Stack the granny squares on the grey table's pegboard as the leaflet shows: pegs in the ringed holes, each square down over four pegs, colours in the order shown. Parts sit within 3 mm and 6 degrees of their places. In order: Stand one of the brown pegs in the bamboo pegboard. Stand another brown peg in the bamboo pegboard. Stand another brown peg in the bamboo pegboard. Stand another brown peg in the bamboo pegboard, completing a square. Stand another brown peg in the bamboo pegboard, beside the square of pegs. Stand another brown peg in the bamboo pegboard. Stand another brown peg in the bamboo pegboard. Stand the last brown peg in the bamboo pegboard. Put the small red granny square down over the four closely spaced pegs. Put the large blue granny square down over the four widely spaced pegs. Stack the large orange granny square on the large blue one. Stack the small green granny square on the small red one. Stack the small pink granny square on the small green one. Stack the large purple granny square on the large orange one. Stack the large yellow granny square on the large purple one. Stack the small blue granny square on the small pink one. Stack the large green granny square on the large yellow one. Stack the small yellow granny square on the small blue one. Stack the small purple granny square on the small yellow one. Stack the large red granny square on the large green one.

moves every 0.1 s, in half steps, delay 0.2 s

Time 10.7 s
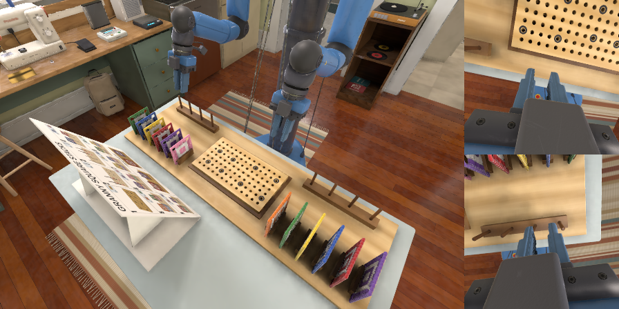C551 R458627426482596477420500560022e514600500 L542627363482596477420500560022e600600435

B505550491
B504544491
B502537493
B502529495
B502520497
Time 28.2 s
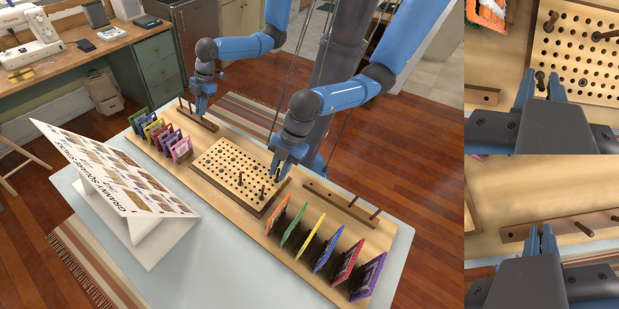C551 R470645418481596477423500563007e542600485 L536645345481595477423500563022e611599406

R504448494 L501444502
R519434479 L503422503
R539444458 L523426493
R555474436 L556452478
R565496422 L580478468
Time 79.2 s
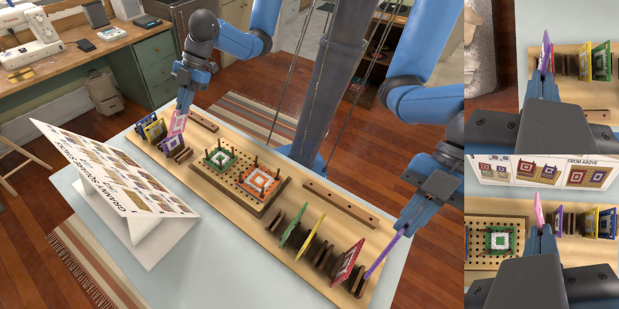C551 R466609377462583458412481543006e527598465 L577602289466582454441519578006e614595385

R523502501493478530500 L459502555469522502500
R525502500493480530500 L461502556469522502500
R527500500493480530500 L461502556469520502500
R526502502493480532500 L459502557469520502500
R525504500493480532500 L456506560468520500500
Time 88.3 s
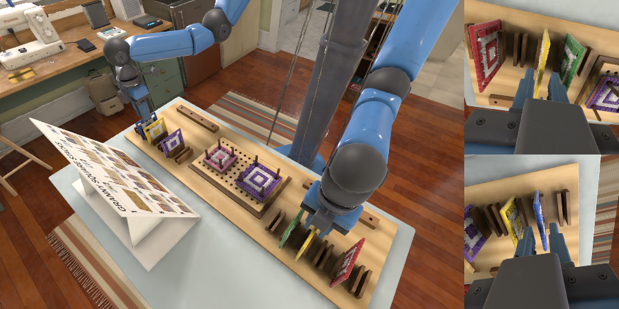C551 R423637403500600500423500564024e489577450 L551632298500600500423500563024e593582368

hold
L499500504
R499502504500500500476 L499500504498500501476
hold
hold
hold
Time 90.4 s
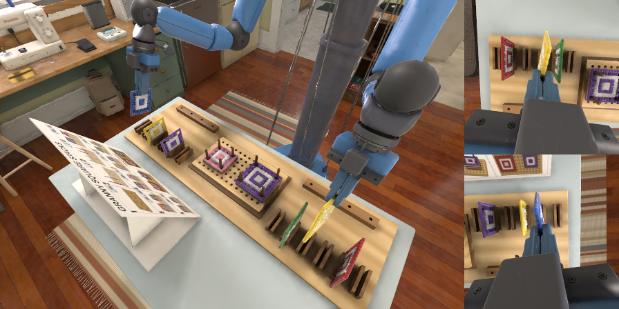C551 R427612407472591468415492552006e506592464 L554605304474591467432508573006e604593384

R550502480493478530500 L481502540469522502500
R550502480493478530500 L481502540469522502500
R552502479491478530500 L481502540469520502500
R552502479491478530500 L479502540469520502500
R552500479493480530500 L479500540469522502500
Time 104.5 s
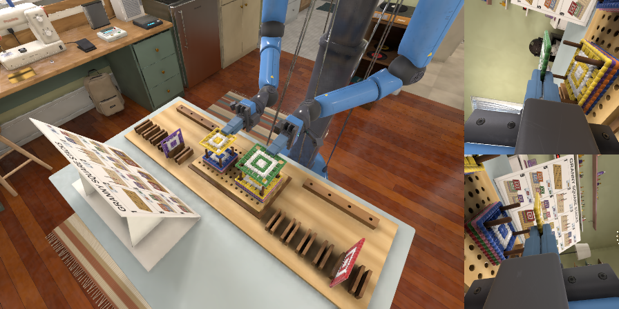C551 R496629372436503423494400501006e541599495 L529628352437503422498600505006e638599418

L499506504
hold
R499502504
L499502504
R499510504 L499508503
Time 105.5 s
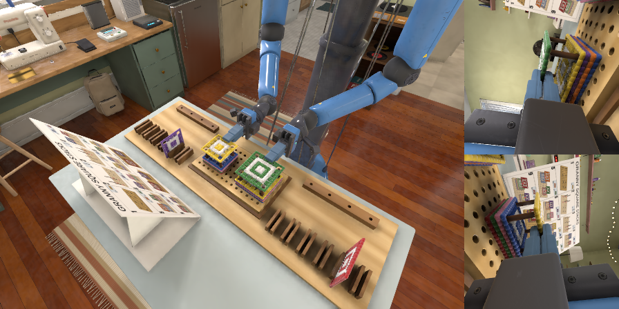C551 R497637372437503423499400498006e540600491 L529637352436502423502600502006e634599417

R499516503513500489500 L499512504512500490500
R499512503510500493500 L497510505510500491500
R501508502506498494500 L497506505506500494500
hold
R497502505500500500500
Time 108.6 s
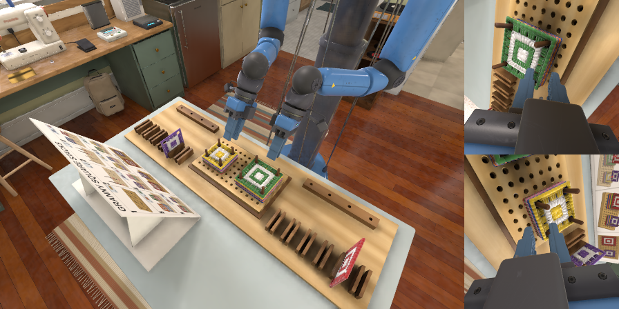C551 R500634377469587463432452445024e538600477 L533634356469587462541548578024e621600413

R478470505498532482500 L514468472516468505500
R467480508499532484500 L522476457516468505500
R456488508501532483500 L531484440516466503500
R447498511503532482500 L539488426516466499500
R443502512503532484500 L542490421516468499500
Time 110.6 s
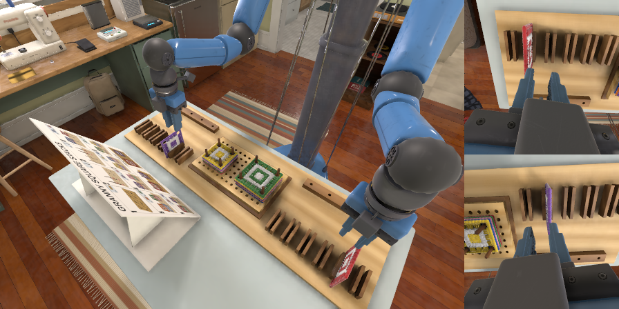C551 R453628381498600498417499556024e504584444 L567623288498600497429501570024e599580362

R493522504501506497500 L505518496
L503504503500498500500
L500500506
hold
L499500504
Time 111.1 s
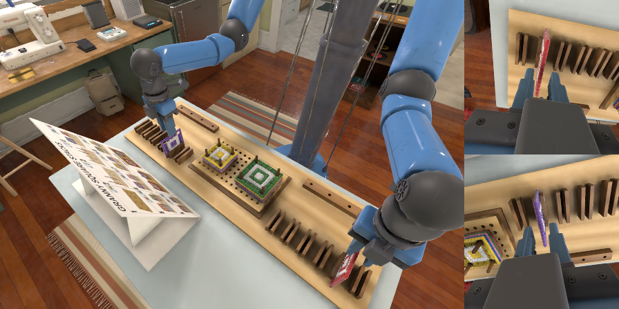C551 R450632381501600500423500564024e502582443 L569627283500600500423500563024e599578360

hold
R501508502 L499506504
R501520504 L499518504
R501528504 L499528504
R501530504 L501530504
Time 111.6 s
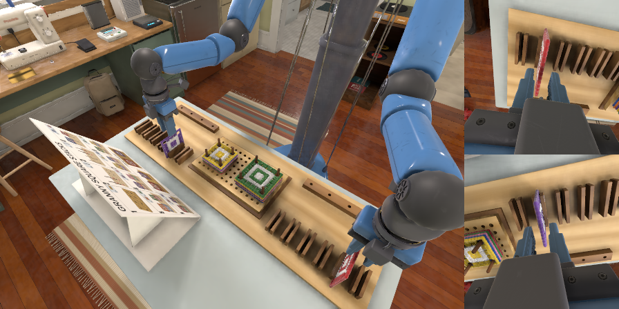C551 R450633381500600500423500564024e502582443 L569627283500600500423500563024e599578360

R501524502 L501524504
R499514503
hold
hold
R501500504498500501476 L500498506498500501476
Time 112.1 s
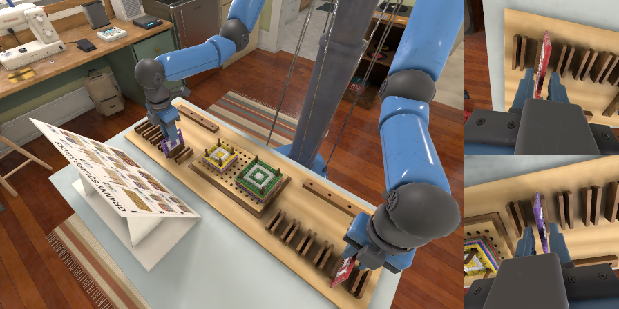C551 R450639381500600500423500564024e503582443 L569634283500600500423500563024e599578360

hold
hold
hold
hold
hold
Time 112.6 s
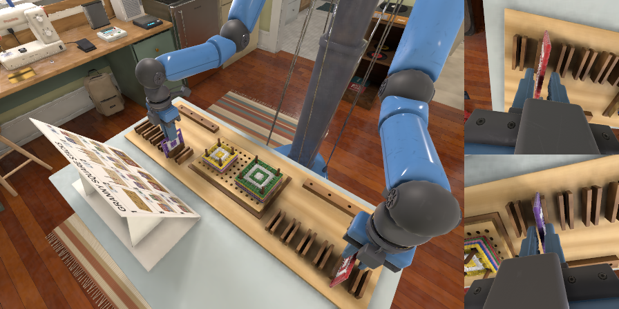C551 R450639381500600500423500564006e503583443 L569634284500600500423500563015e599579360

hold
hold
R499492504 L499490504
R499470504 L499470504
R502452506496498506500 L502450506495502504500
R505442509486494515500 L507436510485506511500
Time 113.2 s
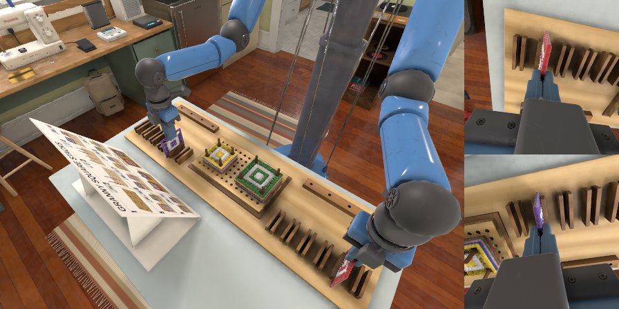C551 R450637381500600500423500564006e503583443 L569632284500600500423500563006e599579360

R509438514479490519500 L512432517476510516500
R510438518476488522500 L511432520473512519500
R510442518474488525500 L511434520471512520500
R509446514474488525500 L510436518471512520500
R510450512476488524500 L506444519470512518500
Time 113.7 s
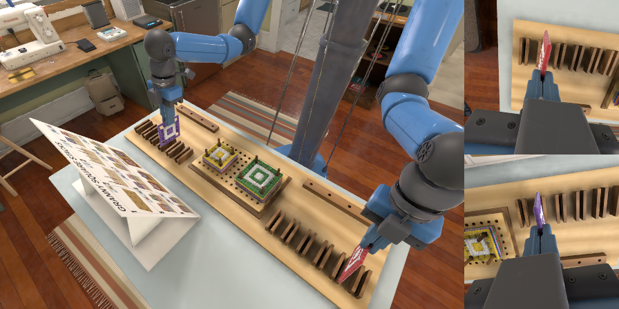C551 R452622383487598485419498558006e510589451 L571616286488598484427502568006e604585368

R513460508479486526500 L497456524471514515500
R520474504483482526500 L488470533470518512500
R527490500488480529500 L476486543468520506500
R530500497491480530500 L470498550469520502500
R530502497493480530500 L466502551469522502500
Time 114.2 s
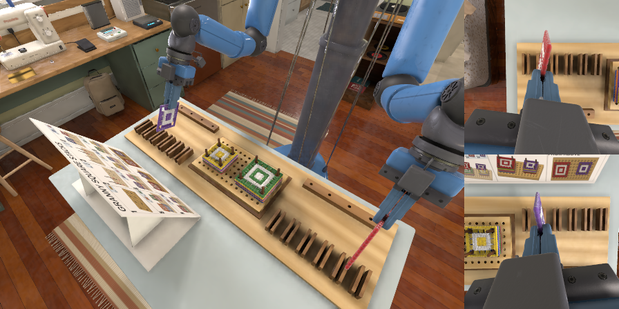C551 R456610385468587463413488548006e521596463 L571603291470587461436512576006e611593382

R530500497493480530500 L466502551469522502500
R532500494491478530500 L468502550469520502500
R532502494491478530500 L468502550469520502500
R532502496493478530500 L466502551469522502500
R534502495493480530500 L465502553469522502500
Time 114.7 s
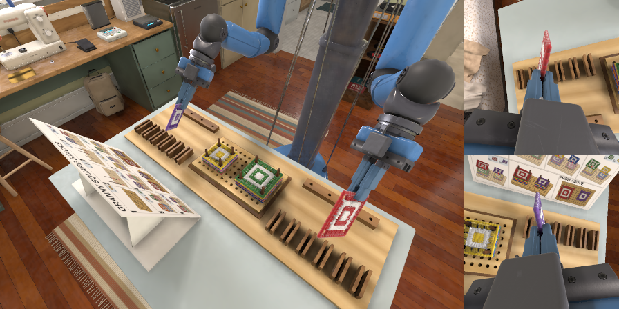C551 R464609383453572449412466533006e534600475 L563602304459572444451534580006e617599402

R536506493495482531500 L463508556468520500500
R536510493496484533500 L461516556468516498500
R535514491498484534500 L458522560467514496500
R537518490500486534500 L457526562467512494500
R536520488500488534500 L455530563466512492500
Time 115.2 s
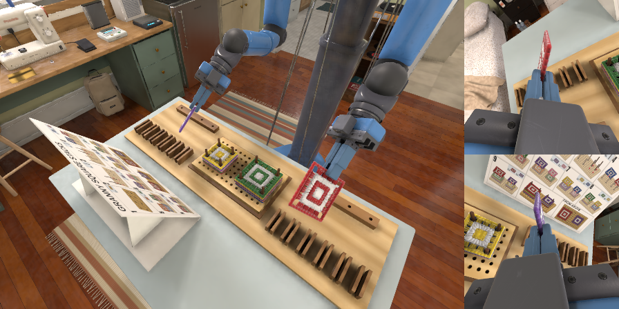C551 R475610380444552436423440518006e543600490 L552605319448552433467560573006e630600423

R536520488501488535500 L454530565466512492500
R536520488501488535500 L454532565466512492500
R538520488501490535500 L454532565465512490500
R538520488501490535500 L456530565465512490500
R536518488501488535500 L457532562466512492500
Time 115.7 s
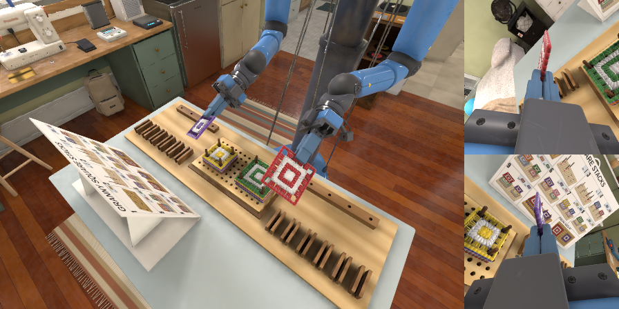C551 R485615376438535430443419510006e544599497 L541612334444535425478581554006e639598426

R533522492501488535500 L460534559466512492500
R528528495503492535500 L467538548465508490500
R518536498503494537500 L479542532465506488500
R509540501505496536500 L488544521467504488500
R507542502505498534500 L494544514469504487500
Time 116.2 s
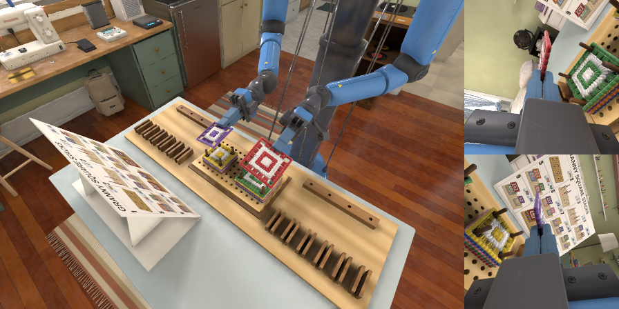C551 R495621373437515424472404504006e541599498 L531620349438515423490596526006e641598420

R505540503503498528500 L495540512474502490500
R503536501501498516500 L497538509484502495500
R501528502502498508500 L498528507491502499500
R499516504 L499512504497500499500
R497504505500500500500
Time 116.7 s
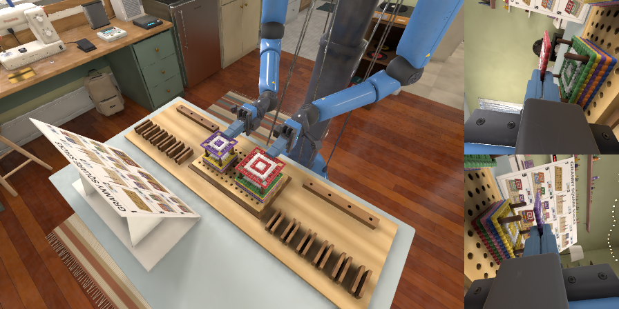C551 R497631372437500423499400501006e540600493 L529632352437501423500600501006e636599418

hold
L499500504
R499506503 L499504504
R497514503 L497512505
R496518501502500499500 L497516505
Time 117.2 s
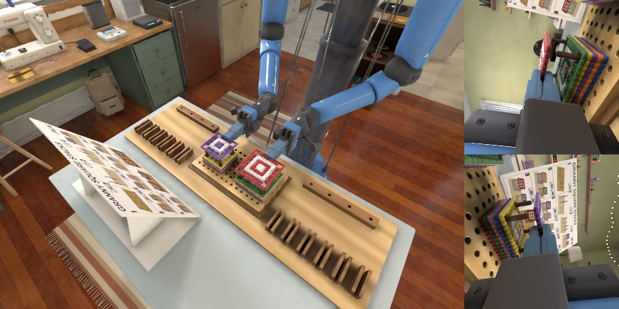C551 R497633372437500423500400500006e540600493 L529633352437500423500600500006e636599417

R496518501505502496500 L497516503504500494500
R499516503510502491500 L499514503510500491500
R499512503512500490500 L499510503512500490500
R499510504512500490500 L497508505513500489500
R499508504512500490500 L497506505512500490500
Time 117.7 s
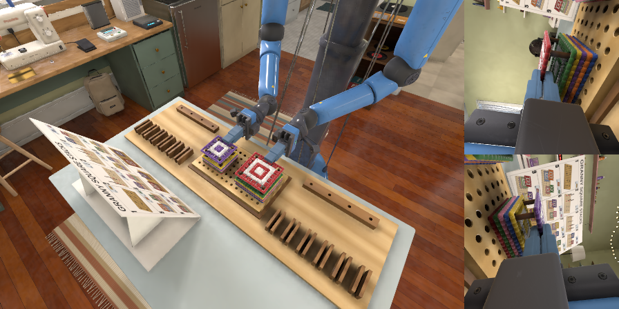C551 R497637372436507423495400494006e540600492 L529637352437507423505600505006e635599417

R501506502508498493500 L497504505508500493500
L499502503
R499504503501500497500
hold
hold
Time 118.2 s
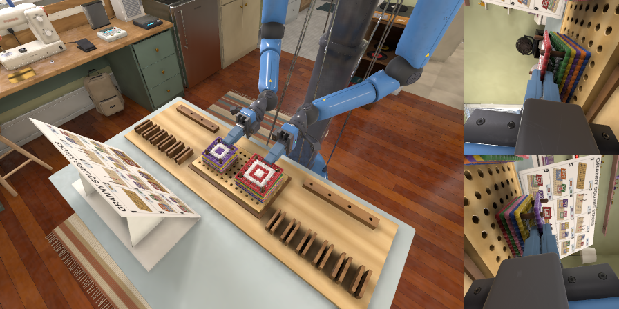C551 R497638372438517424490401487006e540600493 L529638352438517424511599513006e636599418

hold
R499502504498500501510 L499500504500500500510
hold
hold
hold
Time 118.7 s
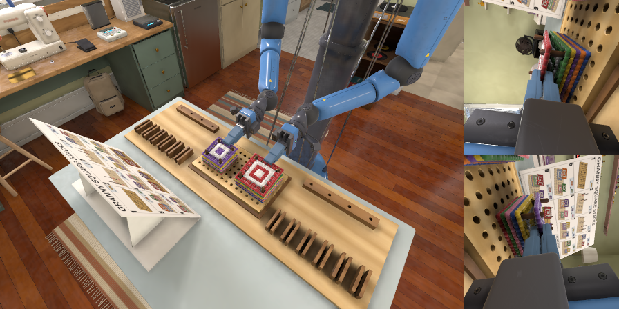C551 R497639372438517424489401487006e540600493 L529639352438517424511599513006e636599418

hold
hold
R497502503507502496500 L499502503505500496500
R495502504517502488500 L498502501517500486500
R497504503525500479500 L499502503525498479500
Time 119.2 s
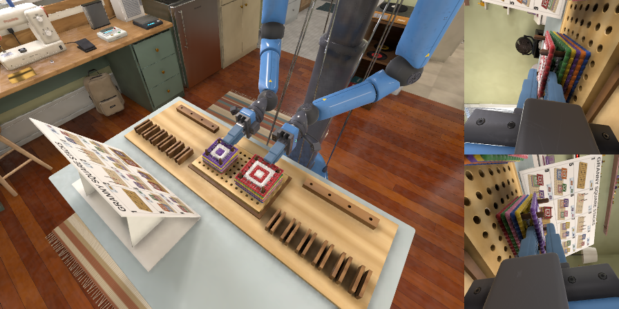C551 R497639372437519425488402485016e540600493 L529639352438519424512598515016e637599418

R498504501528500476500 L499502504526500477500
R500504500528500476500 L497504505528500476500
R501504502528500476500 L497504505528500476500
R501506504528498476500 L498504507528502476500
R501504504528498476500 L501506508528500476500
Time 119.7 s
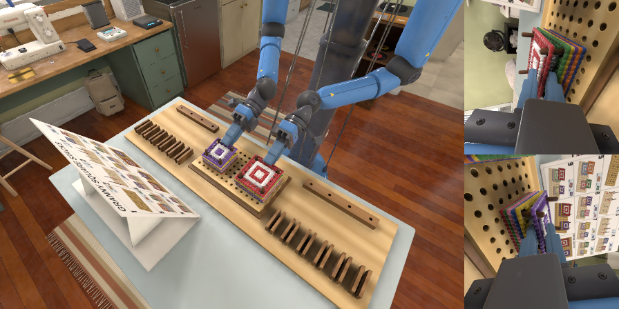C551 R496639372443546432470411464016e541600493 L529639352445547431529589536016e636599418

R502504506528500476500 L501504508528500476500
R504504507528500476500 L503504510530500476500
R506504513526500477500 L506504513527500479500
R512502517523500480500 L511504520524500482500
R514486529517500486534 L523486526517500486534
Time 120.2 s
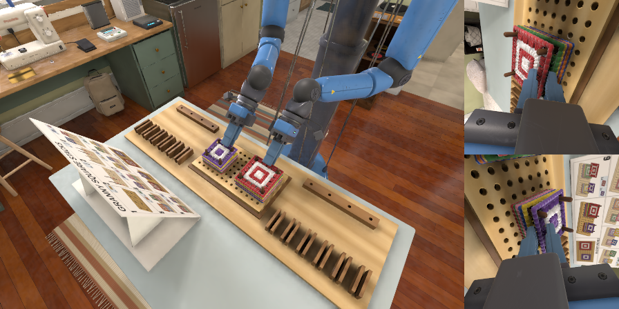C551 R497640372457574448453432443016e540600485 L529640353457574448547567557016e628600416

R518454551 L542452533
R512436572 L562434529501500497500
R493436584500500500500 L578438513
R479450580 L576450501
R477468560 L560466496
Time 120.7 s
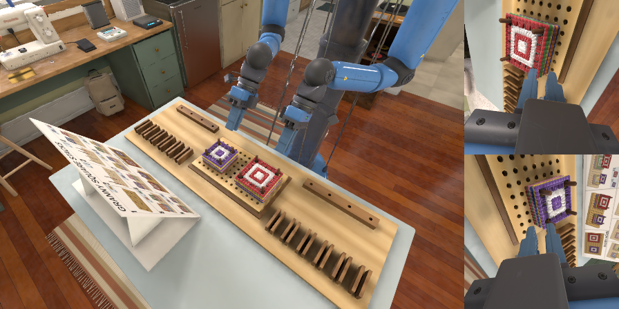C551 R500628387464582455448442437016e542600491 L543628358463582456552557563030e634599419

R482482537 L537480497
R489494518 L515492500
hold
L499502503
hold
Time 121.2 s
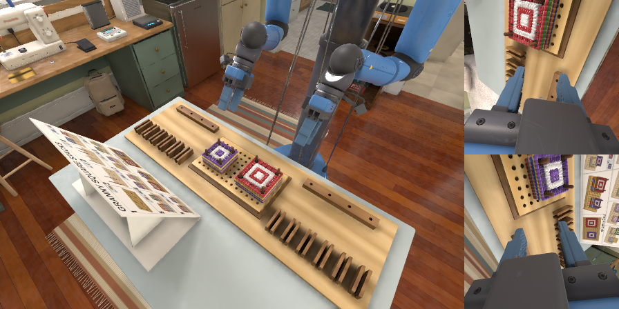C551 R497622396464582456448443437050e545599497 L552622357463582456552557563050e639598423

hold
hold
hold
hold
hold
L497502505
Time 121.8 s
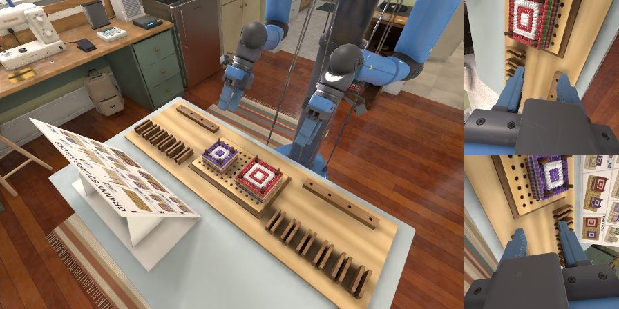C551 R497622396463582456448443437050e545599497 L552622357464582456552557563050e639598423

R497502505 L497504505
hold
hold
hold
hold
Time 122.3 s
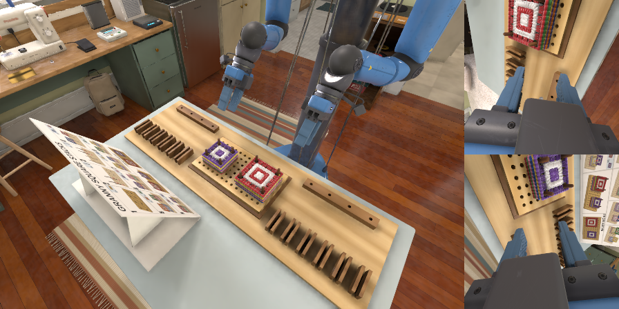C551 R497622396463582456448443437050e545599497 L552623357464582456552557563050e639598423

hold
hold
hold
hold
hold
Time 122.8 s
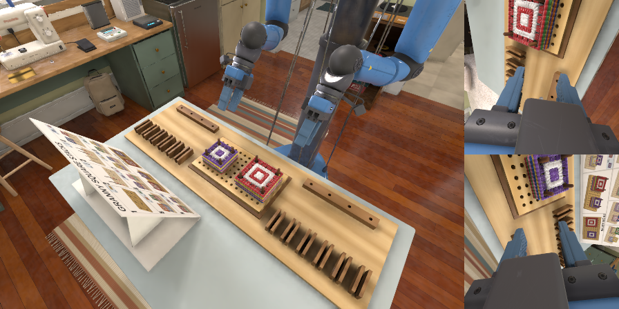C551 R497622396463582456448443437050e545599497 L552623357464582456552557563050e639598423

done
